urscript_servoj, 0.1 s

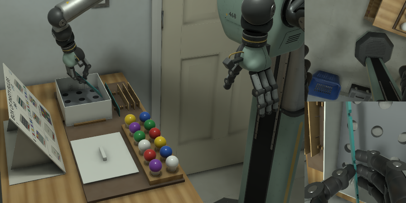R joints 89 49 -125 51 -79 22 91, 481 -553 153, -31 0 -95, 95 1 -31, 0, tips 0 -8 144, 23 7 146, 0 7 146, -23 7 146. L joints 151 55 -130 130 -81 32 -115, 396 295 447, 0 0 -100, 0 -100 0, 126, tips 0 76 145, 23 -74 147, 0 -74 147, -23 -74 147. Torso joints 872. Base. Camera 1146 987 1014, -47 -72 -51, -84 55 0
servoj([1.5511, 0.8501, -2.1770, 0.8950, -1.3848, 0.3837, 1.5831]) # right
rq_move(255) # right
set_thumb([0.000, -0.008, 0.144]) # right
set_index([0.023, 0.007, 0.146]) # right
set_middle([0.000, 0.007, 0.146]) # right
set_ring([-0.023, 0.007, 0.146]) # right
servoj([2.6355, 0.9664, -2.2672, 2.2678, -1.4154, 0.5641, -2.0009]) # left
rq_move(0) # left
set_thumb([0.000, 0.076, 0.145]) # left
set_index([0.023, -0.074, 0.147]) # left
set_middle([0.000, -0.074, 0.147]) # left
set_ring([-0.023, -0.074, 0.147]) # left
set_torso([0.872])
set_base([0.000, 0.000, 0.0000])

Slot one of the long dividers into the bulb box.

servoj([1.5531, 0.8706, -2.1659, 0.9285, -1.3718, 0.3613, 1.6019]) # right
set_thumb([0.000, 0.012, 0.133]) # right
set_index([0.023, -0.003, 0.142]) # right
set_middle([0.000, -0.003, 0.142]) # right
set_ring([-0.023, -0.004, 0.141]) # right
servoj([2.6360, 0.9665, -2.2667, 2.2690, -1.4155, 0.5646, -1.9998]) # left
set_base([0.000, 0.000, 0.0002])
